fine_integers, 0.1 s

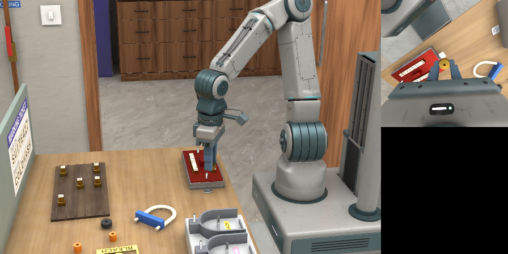R 340 55 93, 0 0 -100, 47 88 0, 25. Base. Camera 578 1313 737, -13 -91 -39, -99 14 0
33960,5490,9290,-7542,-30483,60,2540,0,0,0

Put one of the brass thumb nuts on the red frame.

33845,3867,9132,-1091,-31399,51,1559,0,3,0
